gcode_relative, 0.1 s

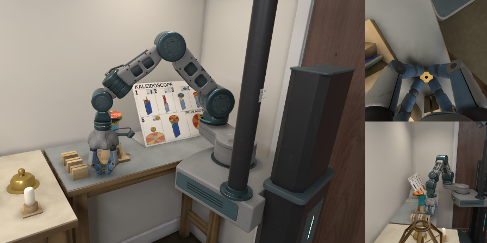R 420 288 17, 0 0 -100, -24 97 0, 19, tips 0 -18 156, 19 0 156, 0 19 156, -19 0 157. Base. Camera -386 740 518, 65 -69 -32, -71 -70 7

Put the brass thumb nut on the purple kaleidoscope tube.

G91 G1 X-0.1 Y-0.1 Z6.9 A0.0 B0.0 C0.0 S3.7
